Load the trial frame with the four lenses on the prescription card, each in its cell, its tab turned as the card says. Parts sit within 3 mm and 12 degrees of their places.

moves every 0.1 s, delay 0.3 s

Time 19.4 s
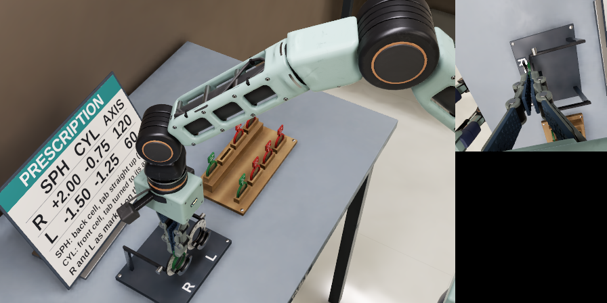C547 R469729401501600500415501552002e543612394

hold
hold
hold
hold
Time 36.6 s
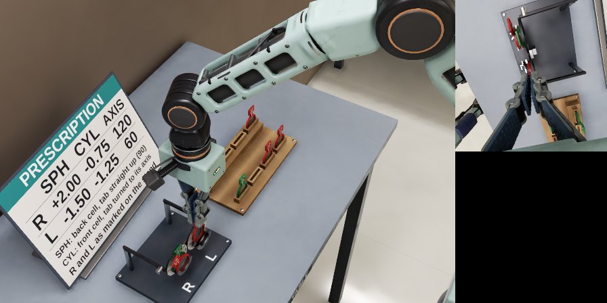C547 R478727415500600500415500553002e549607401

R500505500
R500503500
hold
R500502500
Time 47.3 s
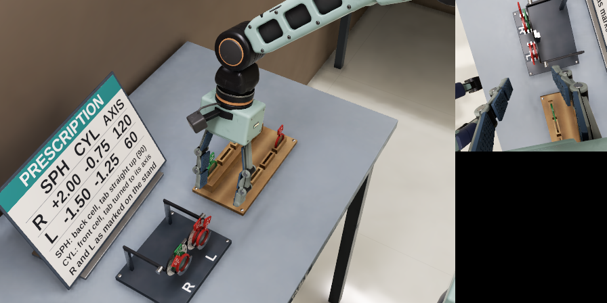C547 R489714424490598483415500552084e566596410

R504489500505500496500
hold
hold
hold
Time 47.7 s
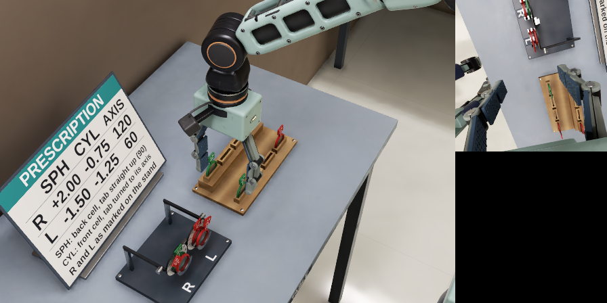C547 R492706425499600499415500552090e567594404

hold
R500500499
R500500499
hold
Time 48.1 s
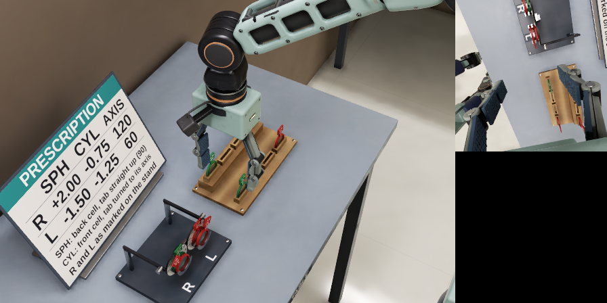C547 R492706425500600500415500552090e567594404

hold
hold
hold
hold
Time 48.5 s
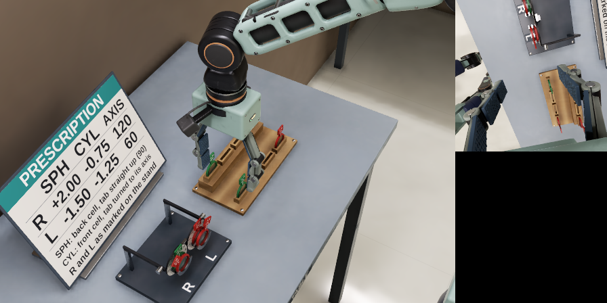C547 R492706424500600500415501552090e567594404

hold
hold
hold
hold
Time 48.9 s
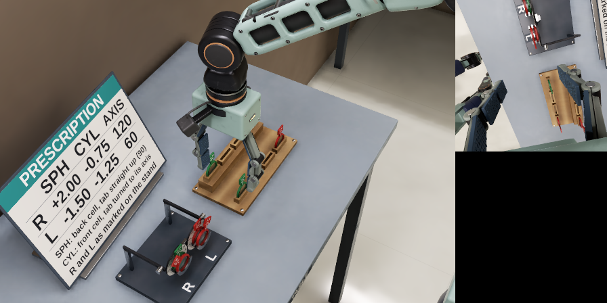C547 R492706424500600500415501552090e567594404

done
